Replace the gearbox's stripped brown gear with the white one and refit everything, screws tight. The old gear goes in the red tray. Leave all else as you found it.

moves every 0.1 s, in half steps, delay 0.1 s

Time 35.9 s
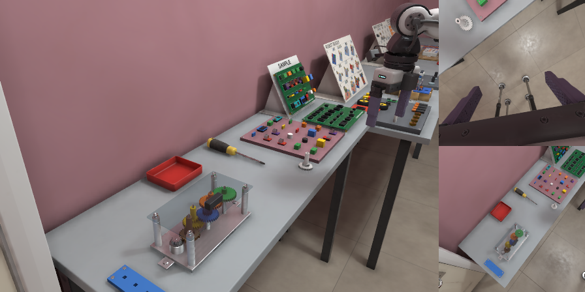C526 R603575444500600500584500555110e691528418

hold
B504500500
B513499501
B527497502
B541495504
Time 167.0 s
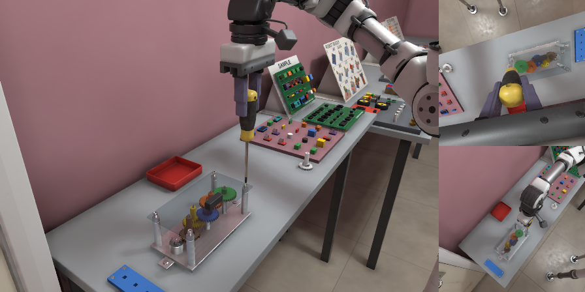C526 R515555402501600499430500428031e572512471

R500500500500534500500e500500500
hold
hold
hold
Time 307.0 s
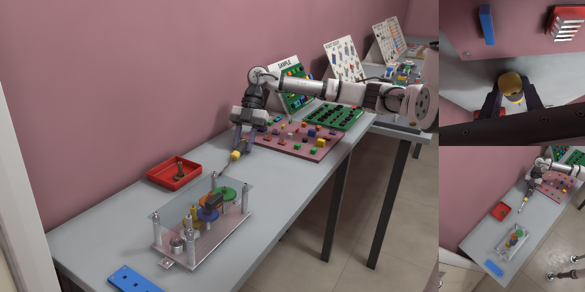C526 R518615481477582447592500460033e619574485

hold
R498488500504500499500
R500466500509500496500
R500436498522500490500
R500412498539500482500
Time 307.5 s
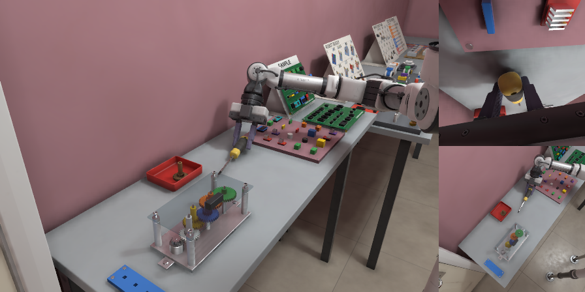C526 R518611481479585451592500460033e618572486

R495398497556498476500
R491396498565494471500
R481400499571484472500
R469406500574472473500
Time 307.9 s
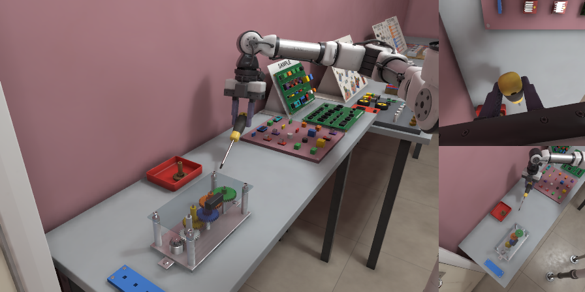C526 R517594480492598481592500461033e612549489

R464418497575460479500
R467430494574452483500
R481444488574450490500
R498456482573450496500
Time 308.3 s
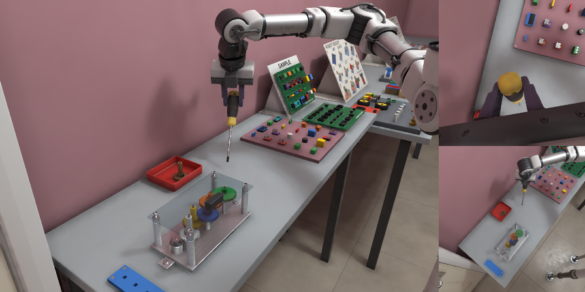C526 R511577479505594533599500485033e596524484

R517474477573452504500e511442479
R537492476575456510500e518470489
R544510479565466510500e511504503
R535526485544480510500e498516507
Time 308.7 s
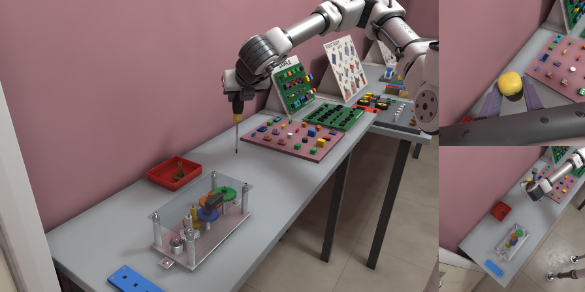C526 R515572475483560578598500522033e596513480

R520528491522492507500e486514503
R507516496509498502500e488506501
hold
hold
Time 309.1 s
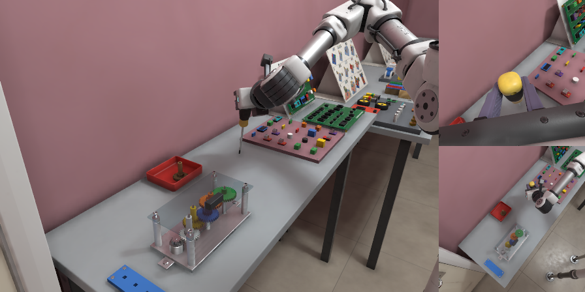C526 R519575473475546585596500528033e595515481

R500506502
R500506502500500498507
hold
hold
hold
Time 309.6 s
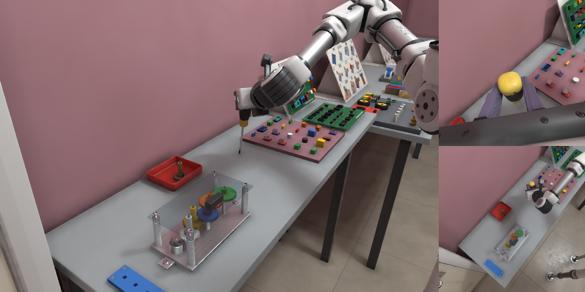C526 R519575473475546585596500528033e595515481

R501506504495502497500
R500506502486502495500
R500506502475502492500
R500508502462500487507
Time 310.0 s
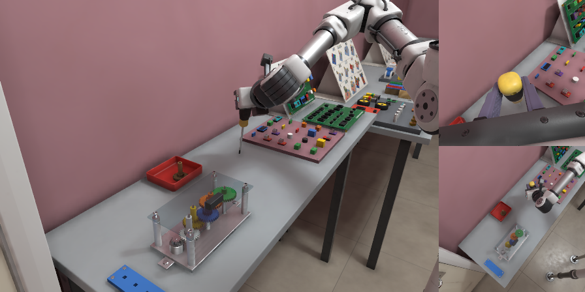C526 R519575473475547585596500528033e596515481

R501510504453500485500
R500510502449500484500
R500510500448500482500
R500508500446500483500e528538513
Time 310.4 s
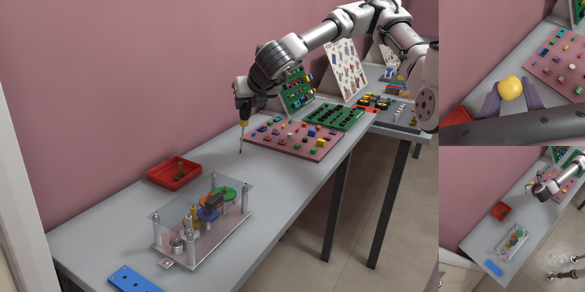C526 R519576473481572567596500528034e605518483

R502508500447502485507e520544514
R502508500447502485500
R502508500449500486500
R500508500458500488500
